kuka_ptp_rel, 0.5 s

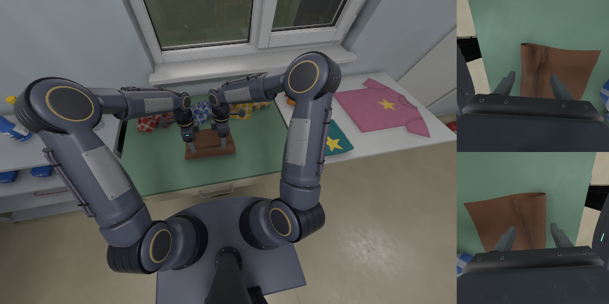R joints -10 46 14 91 -24 65 -52, 445 -56 832, -21 4 -98, -98 0 21, 71. L joints -9 44 11 93 -23 64 -56, 444 80 832, -21 -3 -98, 98 -1 -21, 71. Torso joints 435. Base. Head -10 60. Camera 38 -12 1432, 49 -9 -87, -18 -98 0

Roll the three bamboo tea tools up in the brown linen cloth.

R: PTP_REL {A1 -3.73, A2 -6.37, A3 -1.63, A4 11.94, A5 -5.72, A6 -13.87, A7 7.67}
R: GRIP(85.0)
L: PTP_REL {A1 -3.81, A2 -6.70, A3 -1.71, A4 12.31, A5 -5.73, A6 -14.26, A7 7.49}
L: GRIP(85.2)
